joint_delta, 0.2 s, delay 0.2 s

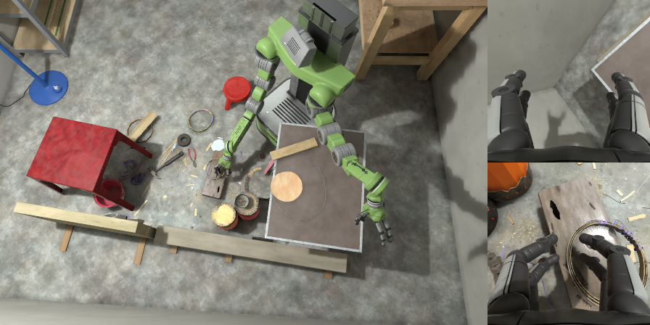R joints -13 9 23 43 14 -43 96, 646 -54 85, 59 17 -79, 28 -96 0, 32, tips 18 -24 146, 18 24 146, -18 24 147, -18 -24 147. L joints 63 91 16 37 53 -133 68, 403 803 800, 33 52 -78, -7 -81 -58, 126, tips 18 74 147, 18 -74 147, -18 -74 147, -18 74 147. Torso joints 103. Camera 861 624 2246, -17 -28 -95, -74 67 -6

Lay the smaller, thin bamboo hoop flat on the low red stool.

R500513485486496518493501t500500500i500500500m500500500r500500500
